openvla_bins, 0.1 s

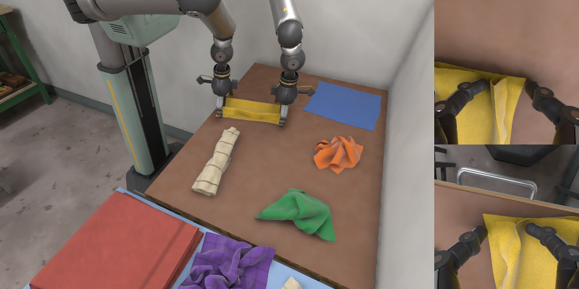R 19 -140 1016, 1 72 70, 19 -69 70, 46, tips 0 -33 145, 23 102 129, 0 31 147, -23 101 131. L 244 -103 972, 3 71 70, -18 70 -69, 44, tips 0 32 145, 23 -103 129, 0 -30 147, -23 -98 134. Base. Camera 1429, -2 -71 -70

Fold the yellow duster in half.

128 128 128 128 128 128 82 128 128 128 128 128 128 128 128 128 128 128 128 128 128 128 128 128 128 80 128 128 128 128 128 128 128 128 128 128 128 128 128 128 128
